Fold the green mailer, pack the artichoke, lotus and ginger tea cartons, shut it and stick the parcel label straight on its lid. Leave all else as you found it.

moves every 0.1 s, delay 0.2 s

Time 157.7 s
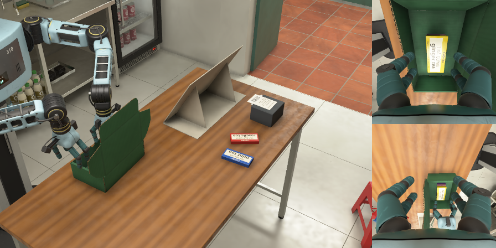C537 R404739519506599515414498551072t519455631i519544631m481544631r481456631e326688496 L419764582500600498586499449072t519544630i519456631m481456631r481544631e407692658

L505466561498500503500
L509470559
L515475557499500502500
L525481553499500502500
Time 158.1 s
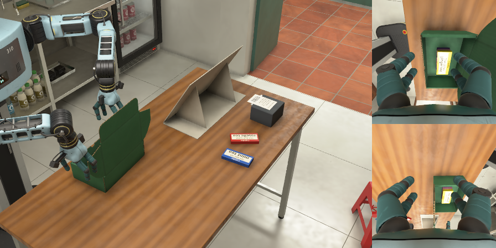C537 R407746517508598516414499551072t519455631i519544631m481544631r481456631e327691496 L421752603498600494586499449072t519544630i519456631m481456631r481544631e405687680

L533487551498500503500
L541493549498500503500
L547496546498500502500
L549499538498500501500
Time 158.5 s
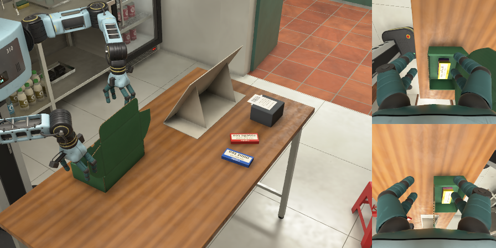C537 R407746517509598516414499551072t519455631i519544631m481544631r481456631e327691496 L431747621495599491586500449072t519544630i519456631m481456631r481544631e400687694

R499500500 L548500528498500501500
L544500510498500501500
L540499491498499501500
L535499469498499500500
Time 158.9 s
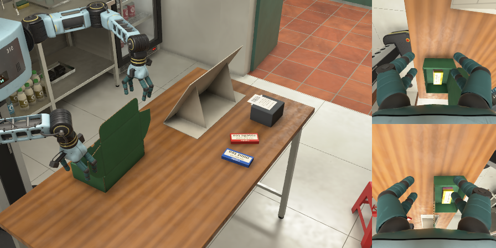C537 R408746517509598515414500551072t519455631i519544631m481544631r481456631e327691496 L449746632492599488586501449072t519544630i519456631m481456631r481544631e400688694

L531500454498500500500
L525500450498500499500
L519500455498500499500
L511499470
